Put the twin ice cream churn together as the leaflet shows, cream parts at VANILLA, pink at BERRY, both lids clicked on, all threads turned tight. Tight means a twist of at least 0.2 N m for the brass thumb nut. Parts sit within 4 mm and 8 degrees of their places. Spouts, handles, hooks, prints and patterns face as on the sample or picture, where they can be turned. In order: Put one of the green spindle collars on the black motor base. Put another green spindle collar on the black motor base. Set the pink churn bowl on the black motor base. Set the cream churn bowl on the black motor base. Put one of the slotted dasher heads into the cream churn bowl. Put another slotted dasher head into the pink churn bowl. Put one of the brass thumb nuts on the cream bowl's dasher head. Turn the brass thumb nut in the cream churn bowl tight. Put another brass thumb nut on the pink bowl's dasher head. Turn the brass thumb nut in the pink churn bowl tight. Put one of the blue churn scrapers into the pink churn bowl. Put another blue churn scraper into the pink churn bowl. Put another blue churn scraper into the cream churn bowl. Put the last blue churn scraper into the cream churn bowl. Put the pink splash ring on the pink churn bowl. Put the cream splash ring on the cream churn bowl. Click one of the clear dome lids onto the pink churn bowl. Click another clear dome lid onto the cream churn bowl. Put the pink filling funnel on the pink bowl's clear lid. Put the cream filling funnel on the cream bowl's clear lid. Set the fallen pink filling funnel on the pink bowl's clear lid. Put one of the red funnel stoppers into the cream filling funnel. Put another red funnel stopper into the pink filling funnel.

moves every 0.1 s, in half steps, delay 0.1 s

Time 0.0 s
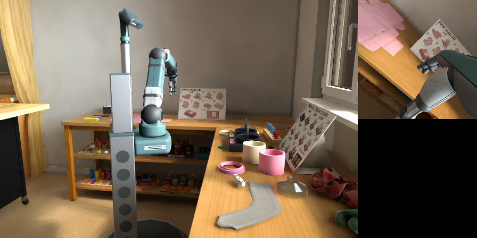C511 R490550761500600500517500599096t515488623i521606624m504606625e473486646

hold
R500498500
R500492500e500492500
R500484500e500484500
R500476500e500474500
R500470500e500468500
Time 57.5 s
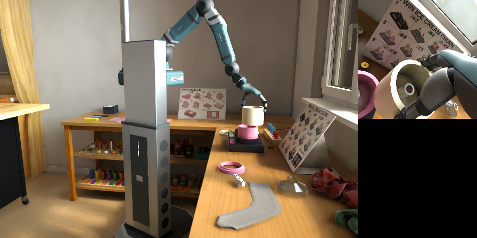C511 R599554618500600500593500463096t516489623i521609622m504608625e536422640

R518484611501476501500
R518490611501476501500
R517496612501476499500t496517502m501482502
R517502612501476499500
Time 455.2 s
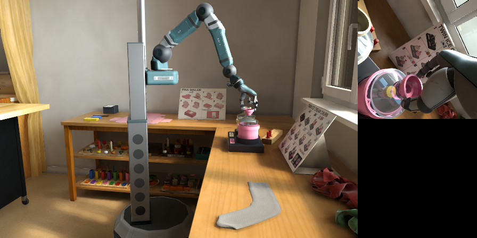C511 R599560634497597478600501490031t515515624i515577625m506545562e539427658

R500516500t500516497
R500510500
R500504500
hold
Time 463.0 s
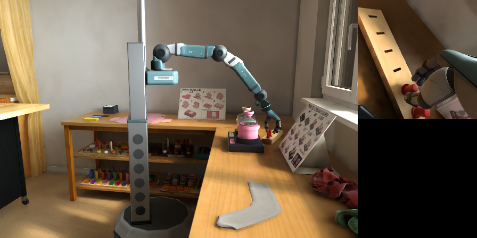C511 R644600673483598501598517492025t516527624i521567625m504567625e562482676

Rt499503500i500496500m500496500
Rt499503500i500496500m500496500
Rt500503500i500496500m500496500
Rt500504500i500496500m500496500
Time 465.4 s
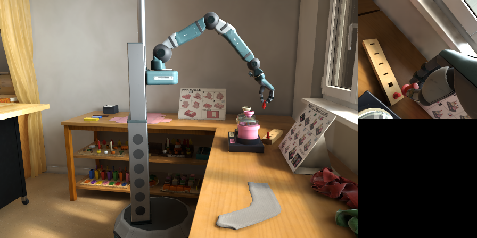C511 R628550672484599502598517490007t515535624i521558625m504556624e544428677

R402476498501504501500
R412498499
R433514499
R460518499
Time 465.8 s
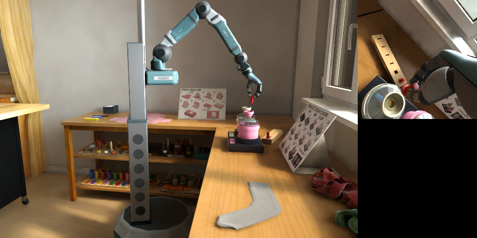C511 R609545672484599502598516488007t515535624i521558625m504556624e535419677

R483510498
hold
hold
R500500500500500500500
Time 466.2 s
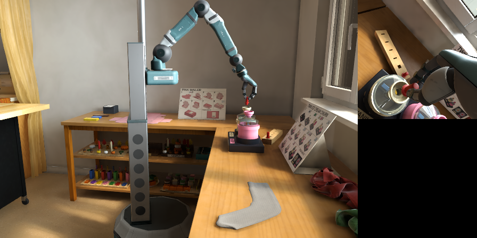C511 R606547672483599502598517488007t515535624i521558625m504556624e535419677

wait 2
R499510499503506497500
R499520499505510494500
R499526499505512491500
R499526499505512491500
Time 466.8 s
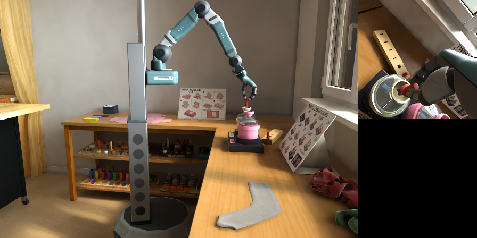C511 R606550672486599505598514483007t515535624i521558625m504556624e537420676

R497528497504510493500
R499528499
R500528500501502499500
R500524500
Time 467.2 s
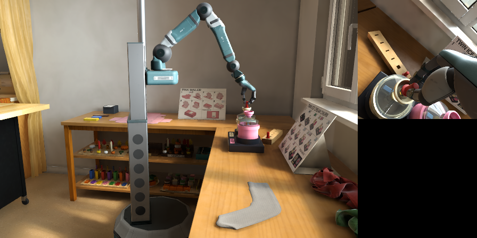C511 R605556672491599508597511478007t515535624i521558625m504556624e540424675

R500514500
hold
hold
Rt501509498i500492498m500498500
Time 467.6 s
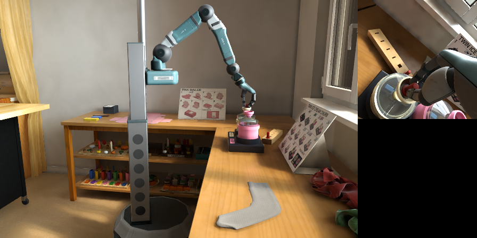C511 R605558672491599508597511478008t515535624i521558625m504556624e541425675

Rt500503499i500497499m500499500
Rt500499500i500501500m500501500
Rt500497500i499503500m500503500
Rt500495500i500505500m500506500
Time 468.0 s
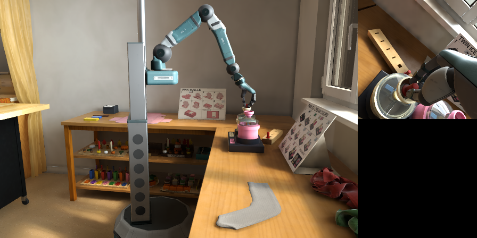C511 R605558672491599508597511478010t515533624i521559626m504557625e541425675

Rt500488500i500513500m500515500
Rt500490500i500511500
Rt500494500i500507500m500509500
hold
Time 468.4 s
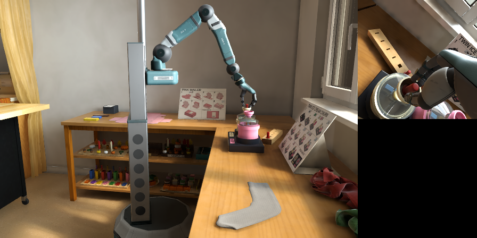C511 R605559672491599508597511478033t515523624i521571626m504570625e541425675

Rm500500501
hold
hold
hold
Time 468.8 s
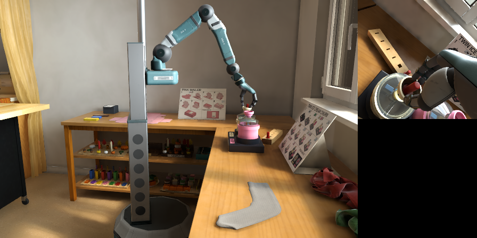C511 R605558672491599508597511478034t515522624i521571626m504571625e541425675

R500476500
R501452499m501501500
R508444497
R521450495499498501500
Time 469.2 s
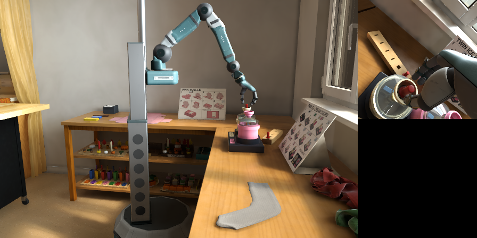C511 R606552672491599508597511478034t515522624i521571626m504571626e537420676

R546474488499496504500
R567502482497496506500
R578532479497496506500m499500500
R578554479496494504500
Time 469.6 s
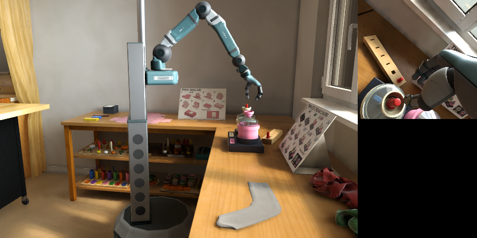C511 R616549669488599507597514480034t515522624i521571626m505572625e541426675

R573572479497494503500
R563582481497496503500
R550590483
R543594485497498500500
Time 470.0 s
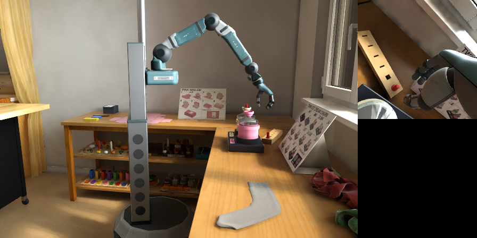C511 R631564665484599504597517483034t515522624i521571626m504572625e553445672

R535596488497496500500
R526596492
R517580493
R510558495
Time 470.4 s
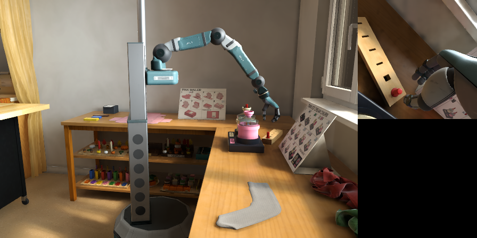C511 R638584663482598503597518485034t515522624i521571626m504572625e560464671

R504532498500500500500
R501512499500500500500
hold
hold
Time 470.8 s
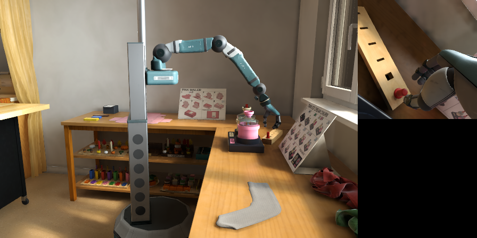C511 R639590662482598503597518485034t515522624i521571626m504572625e560468671

R497512500
R496528502
R496536502
R496536502
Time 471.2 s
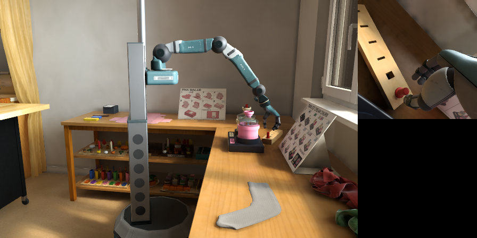C511 R638594662483598503597518485034t515522624i521571626m504572625e561472670

R496530502
R497524500
R497516500
hold
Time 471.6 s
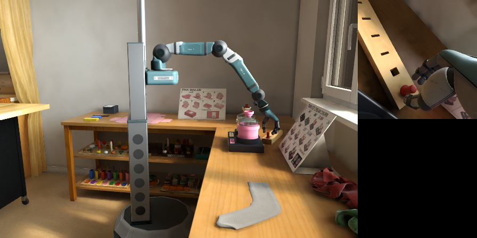C511 R638600662482598503597518485034t515522624i521571626m504572625e561477670

hold
hold
Rt501505500i500495500m500495500
hold
Ri500494500m500495500
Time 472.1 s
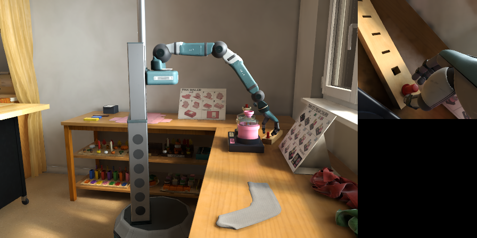C511 R637600662483598503597518485030t515524624i521569626m504570626e561477670

Rt500504500i500494500m500494500
Rt500503500i500494500m500495500
Rt500503500i500494500m500494500
Rt500504500i500494500m500494500
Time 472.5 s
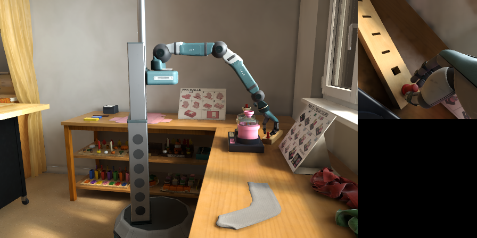C511 R637600662483598503597518485018t515529624i521562626m504563626e561477670

Ri500494500m500494500
Rt500504500i500494500m500494500
Rt500499500i500499499m500494499
Rm500494500
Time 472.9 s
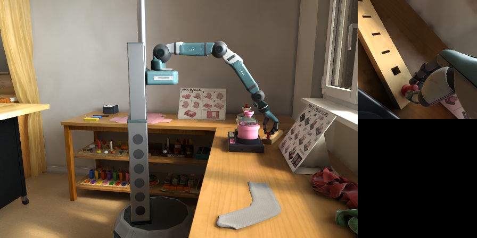C511 R638600662483598503597518485011t515531625i521557626m504556626e561476670

Rt500505499i500495498m500499499
Rt501511497i499492498m501499499
Rm501500499
R500484500t501511497m501498498
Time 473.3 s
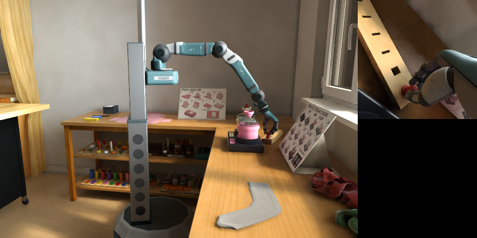C511 R638600662483598503597518485009t515531624i521555625m504555626e561477670

R499458499i500492497m500497498
R493430493
R485408484500504500500
R476396476500506500500t501511497i499492497
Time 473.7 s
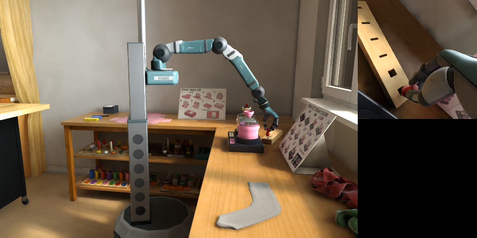C511 R637590661483599503597517484008t515532624i522555625m504555625e559463670

R469396469500506500500t501512496i498491497m500496498
R461400465501508501500t502513496i498490497
R455404460501510501500
R451408456501510501500
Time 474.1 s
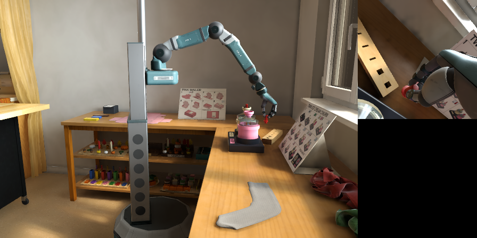C511 R630568655484599504596517479007t515533624i521555626m504555625e551442667

R445412453500510503500
R438418452500512503500
R431426448501514501500
R425444446500516500500
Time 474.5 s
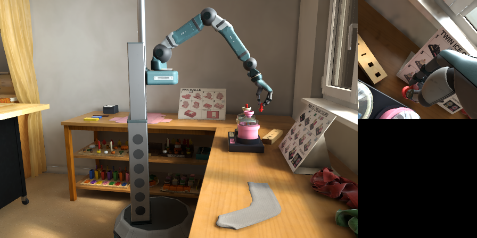C511 R618550645484599505594517471007t515533624i521555626m504555625e539426664

R419468446500516500500
R428496454501514501500
R444520466500510503500
R465524479500506503500
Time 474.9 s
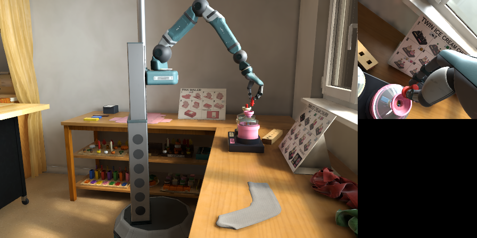C511 R602545635485599508590517460007t515533624i521555626m504555625e532419660

R485514489
Ri499489496m501496499
R499500499
hold
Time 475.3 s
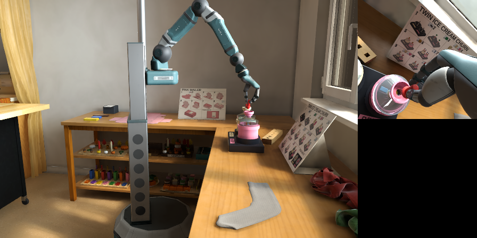C511 R599547633484598508590517459007t515533624i521555626m504555625e532420659

R500504500500504497500
R500510497501508493500
R499516499501512490500
R499518499502512489500
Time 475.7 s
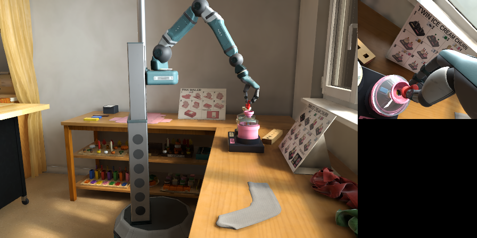C511 R599549633488599509588515456007t515533624i521555626m504555626e532421659

R499518499502512489500
R499520499502512489500
R499522499502510491500
R500526500501508493500
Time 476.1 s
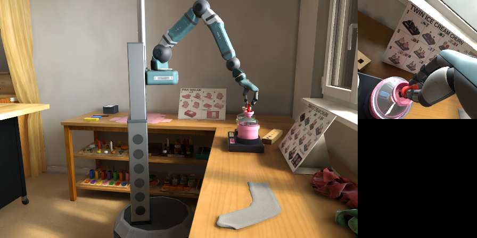C511 R599553633497599511585508448007t515533624i521555626m504555626e534423657

R501526499
R500526500
R500520500
Rt502512497i499488495
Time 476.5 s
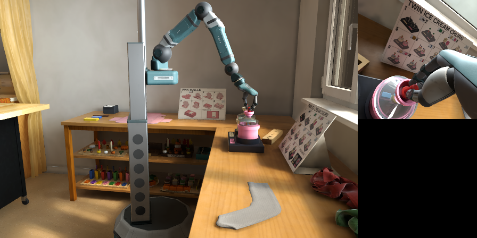C511 R600558633500599512584507446007t515533624i521555626m504555626e537426656

hold
hold
R500500500500500500500
R500500500
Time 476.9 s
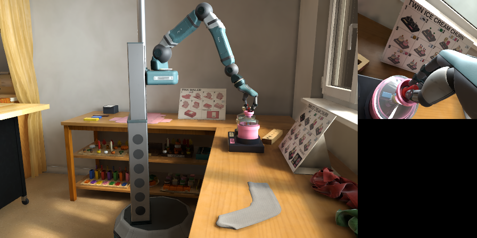C511 R600558633500599512584506446007t515531624i521554626m504554625e537426656

hold
hold
R500500500t502514496i500490496m500498499
hold
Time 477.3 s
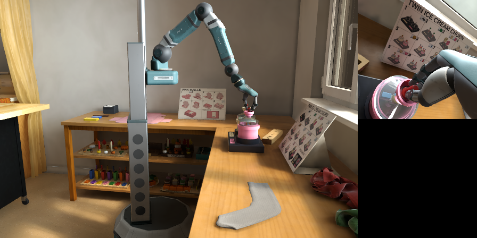C511 R600558633500599512584506446007t515532624i521554626m504554625e537426656

hold
hold
Rt501513496
Rt501506498i499496498m500499499
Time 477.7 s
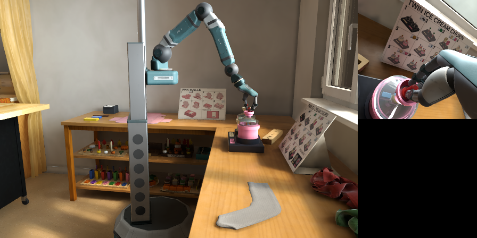C511 R600558633500599512584506446007t515532624i522553626m504555625e537426656

Rt500499500i500501500m500501500
Rt500497500i500502500m500502500
Rt500496500i500504500m500504500
Rt500489500i500515500m500515500
Ri499517499m500515500
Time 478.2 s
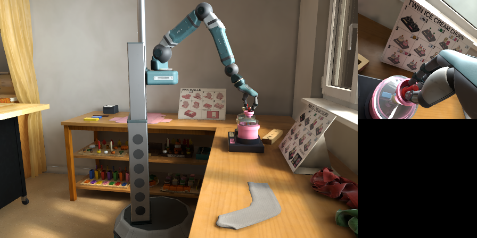C511 R600558633500599512584506446014t515528624i522557626m504558625e537426656

Rt500496500i499512500m500511500
Ri499504500m500503500
hold
hold
hold
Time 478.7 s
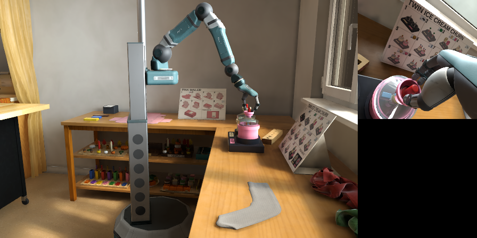C511 R600558633500599512584506446033t515523624i521571626m504570625e537426656

hold
R500490500
R499476501
R499462501
R500454500
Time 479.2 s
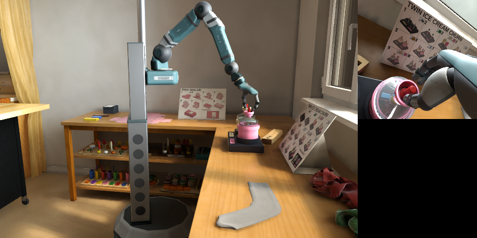C511 R600554633500599512584506446033t515523624i521570626m504570625e534423657

R499454499
R500460500
R500472500
hold
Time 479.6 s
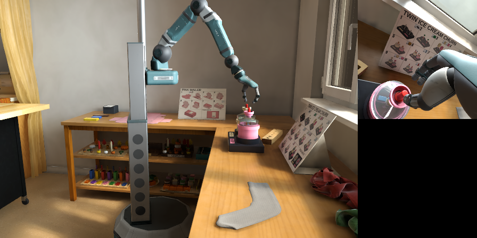C511 R600545633500599512584506446033t515523624i521570626m504570625e530418659

hold
hold
R500496500
R500476500
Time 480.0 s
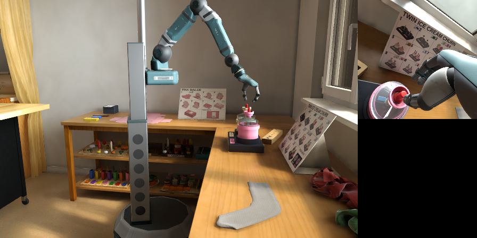C511 R600545633500599512584506446033t515523624i521570626m504570625e529418660

R497452500
R489438498501502501500
R477438493501504501500
R454456485500508500500
